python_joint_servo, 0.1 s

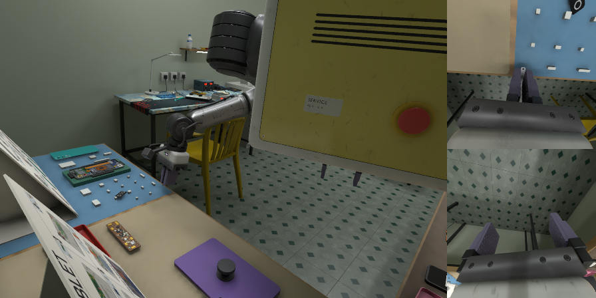R joints 81 18 -116 99 -104 64 -94, 448 -36 908, 0 0 -100, 0 -100 0, 94. L joints 73 -6 130 131 -52 -62 17, 147 457 891, -19 9 -98, 44 90 0, 7. Torso joints 445. Base. Camera -499 28 1310, 87 34 -37, 40 -91 9
right.servo_j([1.411, 0.307, -2.019, 1.720, -1.819, 1.112, -1.635])
right.gripper.move(0.094)
left.servo_j([1.272, -0.098, 2.272, 2.291, -0.903, -1.077, 0.299])
left.gripper.move(0.007)
torso.move(0.445)
base.move(0.000, 0.000, 0.000)

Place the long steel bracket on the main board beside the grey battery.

left.servo_j([1.205, -0.037, 2.160, 2.262, -0.913, -1.179, 0.068])
